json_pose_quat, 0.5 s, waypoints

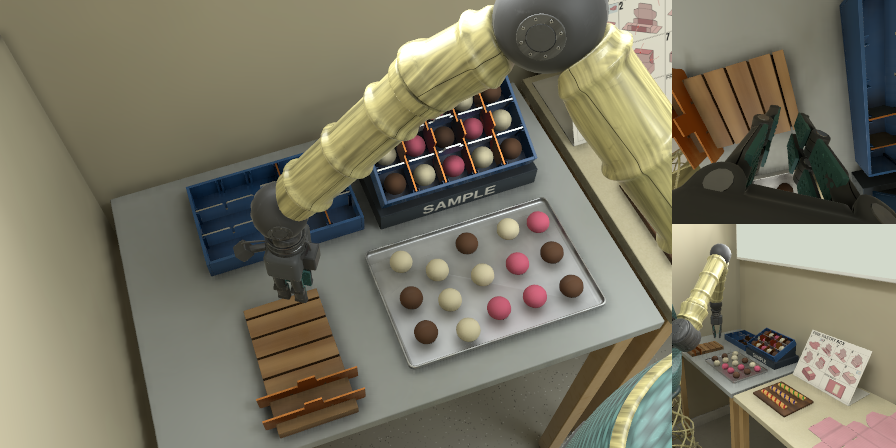R 700 47 967, 1 1 -100, 50 -86 0, 22. Base. Camera 180 387 2100, 41 -35 -84, -72 -69 -6
{"arm": {"position": [0.700, 0.047, 0.967], "rotation": [0.003, -0.966, -0.260, -0.004], "gripper": 0.022}, "base": [0.000, 0.000, 0.000]}

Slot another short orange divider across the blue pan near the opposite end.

{"arm": {"position": [0.578, 0.146, 0.951], "rotation": [0.003, -0.857, -0.515, -0.002]}}
